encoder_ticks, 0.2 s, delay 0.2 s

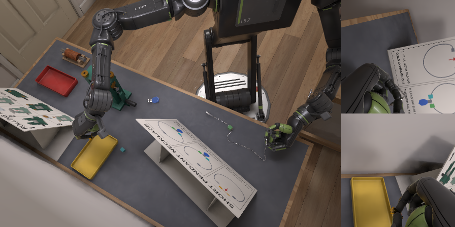R joints 61 86 -64 85 51 -81 81, 407 -668 987, 0 -1 -100, 19 -98 1, 0, tips 18 37 106, 19 54 108, 6 44 63, -10 43 56, -22 42 51. L joints 29 22 -39 99 64 -43 92, 503 -55 971, -5 -100 0, -80 4 60, 0, tips 17 -39 106, 19 -51 108, 7 -45 63, -10 -42 56, -22 -42 51. Torso joints 448. Base. Camera 778 -302 1871, -43 -7 -90, 10 99 -12
2747,3026,1324,3010,2630,1131,2971,0,18,37,106,19,54,108,6,44,63,-10,43,56,-22,42,51,2381,2302,1600,3175,2777,1559,3099,0,17,-39,106,19,-51,108,7,-45,63,-10,-42,56,-22,-42,51,448,0,0,2048

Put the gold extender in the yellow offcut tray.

2747,3027,1324,3010,2630,1131,2971,0,18,56,94,24,33,90,6,45,63,-10,44,55,-22,41,51,2381,2302,1600,3175,2777,1559,3099,0,21,-58,93,24,-32,93,7,-45,63,-11,-42,56,-21,-41,51,448,0,0,2048
